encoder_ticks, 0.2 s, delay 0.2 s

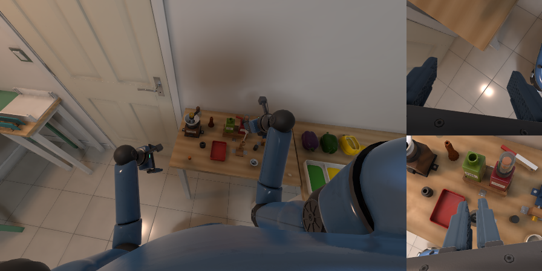R joints 22 4 128 18 -100 156, 506 -315 258, 58 10 -81, 18 -98 0, 13. L joints -4 -1 112 17 -92 97, 488 125 133, 30 -31 -90, -95 -4 -30, 94. Torso joints 800. Base. Camera 99 -15 864, 54 -12 -83, -21 -98 0
2302,2088,3507,2257,913,3821,13,2007,2042,3326,2241,999,3146,94,800,0,0,2048

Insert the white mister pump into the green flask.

2292,2233,3383,2358,844,3696,9,2008,2041,3326,2241,999,3146,94,800,0,0,2048
